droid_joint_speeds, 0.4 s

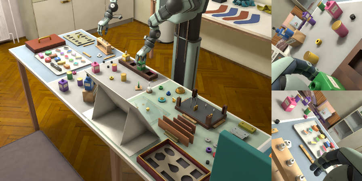R joints 142 36 -28 130 -29 27 -58, 415 -343 115, 10 1 -99, 99 9 10, 27, tips 12 20 105, 20 59 105, 6 59 105, -8 34 55. L joints 107 16 48 123 58 42 12, 436 102 67, 0 1 -100, -100 1 0, 34, tips 13 -15 105, 20 -61 105, 6 -61 105, -8 -36 47. Torso joints 743. Base. Camera 1495 1325 942, -53 -64 -56, -77 64 0

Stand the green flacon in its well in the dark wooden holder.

[0.00, 0.00, 0.00, 0.00, 0.00, 0.00, 0.00, 0.66, 0.000, 0.000, 0.000, 0.000, 0.000, 0.000, 0.000, 0.000, 0.000, 0.000, 0.000, 0.000, -0.08, -0.02, -0.04, -0.07, -0.07, 0.05, -0.06, 0.77, 0.000, 0.000, 0.000, 0.000, 0.000, 0.000, 0.000, 0.000, 0.000, 0.000, 0.000, 0.000, 0.000, 0.000, 0.000, 0.000]
